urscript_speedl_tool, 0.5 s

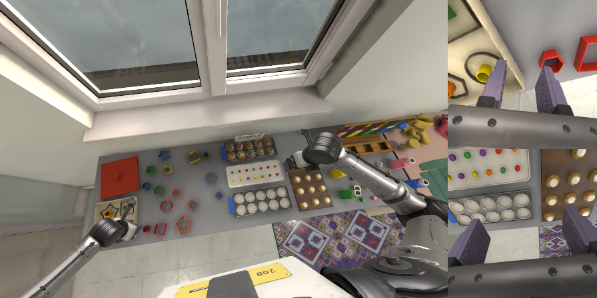R 301 603 169, 0 100 0, 98 0 20, 94. L -408 781 -74, 0 100 0, 92 0 -39, 40. Head -12 69. Camera 839, 0 93 36, 100 0 0

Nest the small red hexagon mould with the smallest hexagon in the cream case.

speedl(in_tool([0.000, 0.000, 0.000, 0.00, 0.00, 0.00]), a=5) # right
rq_move(0) # right
speedl(in_tool([0.007, 0.067, 0.016, 0.00, 0.00, 0.14]), a=5) # left
rq_move(147) # left
set_head([0.00, 0.00])
